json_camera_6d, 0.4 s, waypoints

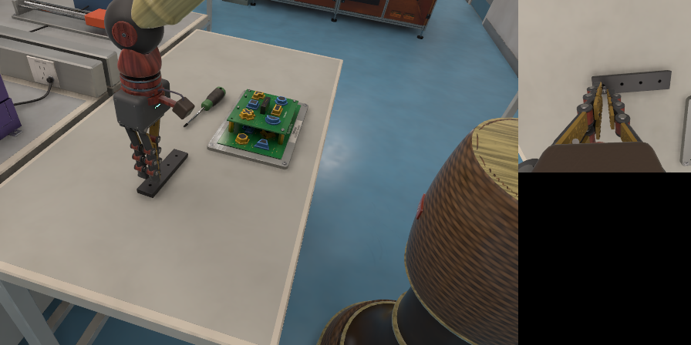R -210 -7 705, -11 75 65, 36 -58 73, 8. Camera 531, 11 -75 -65
{"arm": {"position": [-0.210, -0.007, 0.705], "rotation": [-0.926, -0.313, 0.212, 0.364, -0.579, 0.729], "gripper": 0.008}}

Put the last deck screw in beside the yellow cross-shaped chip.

{"arm": {"position": [-0.156, -0.084, 0.733], "rotation": [-0.665, -0.544, 0.512, 0.739, -0.379, 0.558], "gripper": 0.006}}
